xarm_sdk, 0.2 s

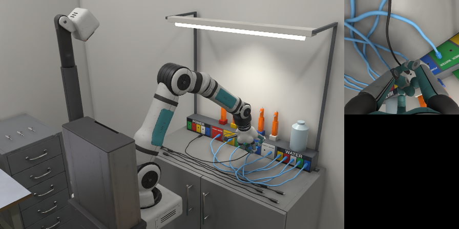R 657 -64 64, 34 -1 -94, 94 -5 34, 39, tips 0 28 100, 6 2 142, 16 22 108, -16 22 108, -6 1 141. Base. Camera -586 -856 875, 63 67 -39, 72 -70 -3
arm.set_servo_cartesian([656.8, -64.2, 64.0, 160.0, -0.3, 86.8])
arm.set_gripper_position(210)
arm.move_thumb(0.0, 28.3, 100.2)
arm.move_index(6.4, 2.0, 141.8)
arm.move_middle(16.1, 21.7, 108.3)
arm.move_ring(-16.2, 22.0, 108.2)
arm.move_little(-6.4, 1.4, 141.5)
base.move(0.0, 0.0, 0.0)

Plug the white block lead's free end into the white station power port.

arm.set_servo_cartesian([682.9, -80.3, 52.5, 160.0, -0.3, 91.8])
arm.set_gripper_position(209)
arm.move_thumb(0.0, 28.1, 99.7)
arm.move_index(-10.8, 2.6, 129.0)
arm.move_middle(16.2, 21.7, 108.8)
arm.move_little(12.5, 2.2, 126.7)
base.move(0.1, 0.0, 0.0)
